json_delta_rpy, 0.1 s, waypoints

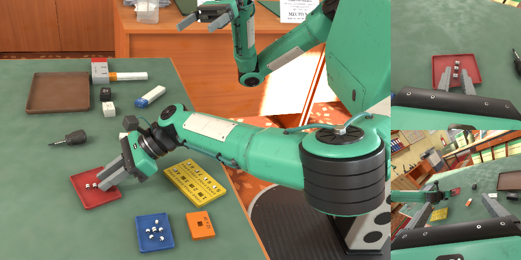R 547 -104 264, 66 70 -28, 64 -72 -28, 110. L 748 248 22, 76 20 -62, 25 -97 0, 22. Camera 633 820 568, -10 -82 -57, -99 6 10

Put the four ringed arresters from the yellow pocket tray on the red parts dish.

{"right": {"position": {"x": -0.6, "y": 0.6, "z": 0.2}, "rotation": {"roll": 0.0, "pitch": -0.1, "yaw": 0.0}}, "left": {"position": {"x": 0.4, "y": -0.4, "z": 0.5}, "rotation": {"roll": 0.1, "pitch": 0.1, "yaw": 0.5}}}
